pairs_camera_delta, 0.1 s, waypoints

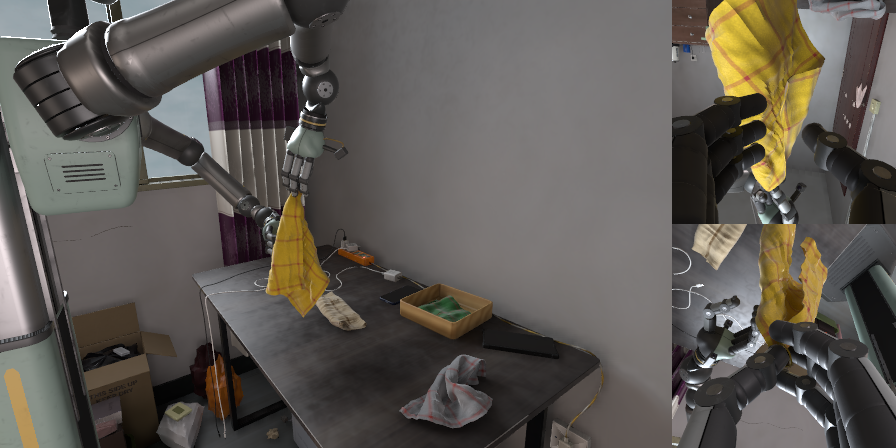R -90 -85 871, -25 87 43, -34 33 -88, 0, tips 0 -5 146, 23 -2 145, 0 10 150, -23 -2 145. L -132 59 1034, 42 33 -85, 91 -14 40, 28, tips 0 24 145, 23 -22 146, 0 -22 147, -23 -22 146. Base. Camera 1255, -4 -97 -23

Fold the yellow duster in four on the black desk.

R: position x=+0 y=+0 z=+0 rotation rx=+0.1 ry=+0.4 rz=+0.0 thumb thumb_x=+0 thumb_y=+9 thumb_z=-5 index index_x=+0 index_y=+0 index_z=+0 middle middle_x=+0 middle_y=-13 middle_z=-5 ring ring_x=+0 ring_y=+0 ring_z=+0 | L: position x=+2 y=+1 z=-4 rotation rx=+0.6 ry=-0.2 rz=+0.5 grip=-2 thumb thumb_x=+0 thumb_y=+0 thumb_z=+0 index index_x=+0 index_y=+1 index_z=+0 middle middle_x=+0 middle_y=+1 middle_z=+0 ring ring_x=+0 ring_y=+1 ring_z=+0 | base forward=+0 left=+0 turn_left=+0.0
